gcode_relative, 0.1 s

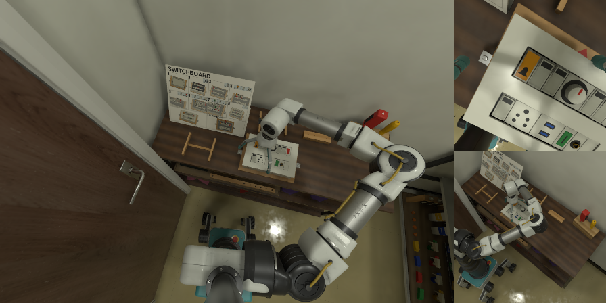R 513 -130 63, 0 1 -100, -15 -99 -1, 175, tips 0 -104 195, 91 52 195, -91 52 195. Base. Camera 163 -2 953, 36 4 -93, 9 -100 0

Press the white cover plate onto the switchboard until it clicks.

G91 G1 X0.1 Y0.1 Z-0.8
